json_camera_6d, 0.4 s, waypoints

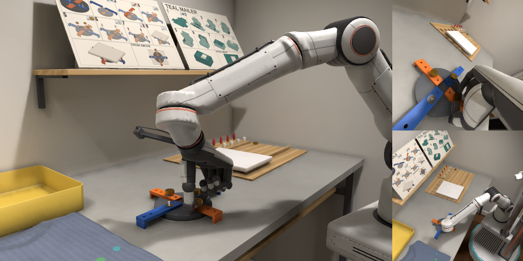R 10 194 822, 1 99 17, 48 -15 86, 15, tips 24 41 155, 24 93 157, 8 62 105, -14 57 94, -31 56 84. Base. Camera 358, 0 -98 -18
{"arm": {"position": [0.010, 0.194, 0.822], "rotation": [-0.877, -0.074, 0.475, 0.481, -0.154, 0.863], "gripper": 0.015, "thumb": [0.024, 0.041, 0.155], "index": [0.024, 0.093, 0.157], "middle": [0.008, 0.062, 0.105], "ring": [-0.014, 0.057, 0.094], "little": [-0.031, 0.056, 0.084]}, "base": [0.000, 0.000, 0.000]}

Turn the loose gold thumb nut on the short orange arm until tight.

{"arm": {"position": [0.011, 0.193, 0.823], "rotation": [-0.973, -0.032, 0.230, 0.232, -0.175, 0.957], "gripper": 0.016, "thumb": [0.024, 0.041, 0.155], "index": [0.024, 0.093, 0.157], "middle": [0.008, 0.062, 0.105], "ring": [-0.015, 0.057, 0.093], "little": [-0.030, 0.055, 0.085]}, "base": [0.000, 0.000, 0.000]}
